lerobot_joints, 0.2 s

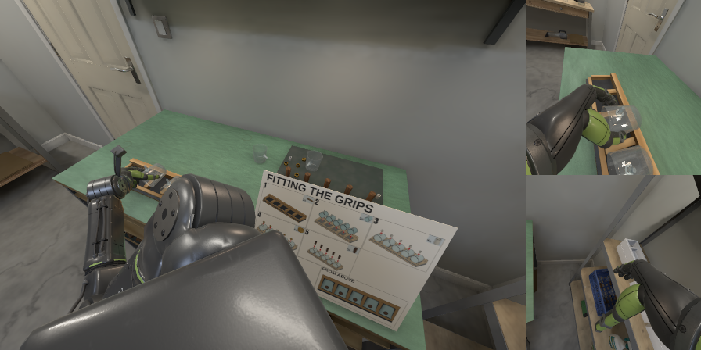R joints 123 40 -80 88 -93 97 -132, 504 -190 506, 0 0 -100, 100 0 0, 96, tips 15 -12 123, 21 106 124, 4 106 125, -13 107 122, -28 104 102. L joints -44 0 98 102 48 -50 63, -131 699 101, 60 45 -67, 67 -74 10, 52, tips 16 -13 124, 24 -78 125, 7 -82 125, -10 -43 56, -22 -42 51. Torso joints 445. Base. Head 66 46. Camera 52 74 615, 28 63 -72, 91 -41 0
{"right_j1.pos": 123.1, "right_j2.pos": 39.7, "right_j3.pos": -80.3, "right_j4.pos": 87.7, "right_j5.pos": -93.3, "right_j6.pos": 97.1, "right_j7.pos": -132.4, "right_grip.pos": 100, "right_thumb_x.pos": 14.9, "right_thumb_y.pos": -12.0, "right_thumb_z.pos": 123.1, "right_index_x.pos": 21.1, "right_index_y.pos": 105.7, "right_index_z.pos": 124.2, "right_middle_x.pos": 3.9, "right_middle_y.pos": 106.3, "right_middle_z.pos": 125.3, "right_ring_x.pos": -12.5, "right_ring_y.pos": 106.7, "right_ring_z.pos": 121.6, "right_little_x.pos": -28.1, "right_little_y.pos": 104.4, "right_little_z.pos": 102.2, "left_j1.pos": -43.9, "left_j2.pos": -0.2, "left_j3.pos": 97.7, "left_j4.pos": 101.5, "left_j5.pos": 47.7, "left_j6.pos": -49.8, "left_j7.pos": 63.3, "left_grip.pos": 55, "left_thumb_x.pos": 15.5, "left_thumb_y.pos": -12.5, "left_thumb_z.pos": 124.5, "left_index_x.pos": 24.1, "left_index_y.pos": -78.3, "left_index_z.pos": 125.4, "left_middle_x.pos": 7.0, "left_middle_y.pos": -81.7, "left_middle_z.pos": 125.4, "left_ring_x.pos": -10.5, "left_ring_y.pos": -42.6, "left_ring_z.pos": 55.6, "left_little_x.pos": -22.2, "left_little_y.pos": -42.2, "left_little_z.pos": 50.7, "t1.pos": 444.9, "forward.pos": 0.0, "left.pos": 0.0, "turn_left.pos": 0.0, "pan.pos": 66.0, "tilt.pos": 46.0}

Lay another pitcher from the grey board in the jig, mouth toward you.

{"right_j1.pos": 123.1, "right_j2.pos": 39.7, "right_j3.pos": -80.3, "right_j4.pos": 87.7, "right_j5.pos": -93.3, "right_j6.pos": 97.1, "right_j7.pos": -132.4, "right_grip.pos": 100, "right_thumb_x.pos": 14.9, "right_thumb_y.pos": -12.0, "right_thumb_z.pos": 123.1, "right_index_x.pos": 21.1, "right_index_y.pos": 105.6, "right_index_z.pos": 124.3, "right_middle_x.pos": 3.9, "right_middle_y.pos": 106.3, "right_middle_z.pos": 125.3, "right_ring_x.pos": -12.6, "right_ring_y.pos": 106.7, "right_ring_z.pos": 121.6, "right_little_x.pos": -28.2, "right_little_y.pos": 104.3, "right_little_z.pos": 102.2, "left_j1.pos": -43.7, "left_j2.pos": -0.2, "left_j3.pos": 97.6, "left_j4.pos": 101.8, "left_j5.pos": 47.4, "left_j6.pos": -49.9, "left_j7.pos": 63.5, "left_grip.pos": 39, "left_thumb_x.pos": 18.7, "left_thumb_y.pos": -47.6, "left_thumb_z.pos": 115.4, "left_index_x.pos": 21.9, "left_index_y.pos": -61.1, "left_index_z.pos": 122.3, "left_middle_x.pos": 6.5, "left_middle_y.pos": -63.2, "left_middle_z.pos": 121.1, "left_ring_x.pos": -10.7, "left_ring_y.pos": -42.8, "left_ring_z.pos": 55.5, "left_little_x.pos": -21.8, "left_little_y.pos": -42.2, "left_little_z.pos": 50.6, "t1.pos": 444.9, "forward.pos": 0.1, "left.pos": 0.0, "turn_left.pos": 0.0, "pan.pos": 65.9, "tilt.pos": 46.0}
